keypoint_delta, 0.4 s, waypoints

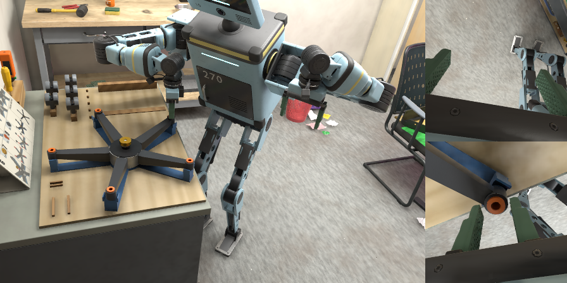R -88 820 1322, 1 100 -1, -11 1 99, 36. L 349 655 1085, 0 100 0, -85 0 53, 110. Base. Camera 930, 5 58 81, 100 -9 0

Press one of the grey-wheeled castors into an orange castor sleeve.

R452452516515498477483500523 L500500500 B500500500
